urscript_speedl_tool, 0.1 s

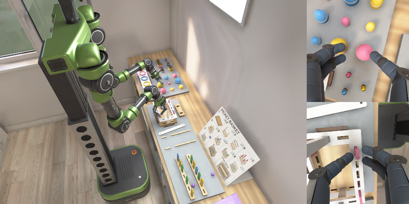R -30 1180 1027, -8 98 -15, -96 -12 -27, 14, tips 0 -17 145, 12 15 147, -12 14 147. L -7 1166 1395, 39 88 29, 40 12 -91, 43, tips 0 31 145, 12 -30 146, -12 -29 146. Base. Camera 2070, -5 71 70, 100 7 0

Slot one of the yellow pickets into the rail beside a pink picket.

speedl(in_tool([0.070, -0.013, -0.150, 0.75, -0.26, 0.11]), a=5) # right
rq_move(211) # right
set_thumb([0.000, 0.000, 0.000]) # right
set_index([0.000, 0.000, 0.000]) # right
set_middle([0.000, 0.000, 0.000]) # right
speedl(in_tool([0.000, 0.000, 0.000, 0.00, 0.00, 0.00]), a=5) # left
rq_move(167) # left
set_thumb([0.000, 0.000, 0.000]) # left
set_index([0.000, 0.000, 0.000]) # left
set_middle([0.000, 0.000, 0.000]) # left
set_base([0.000, 0.000, 0.00])
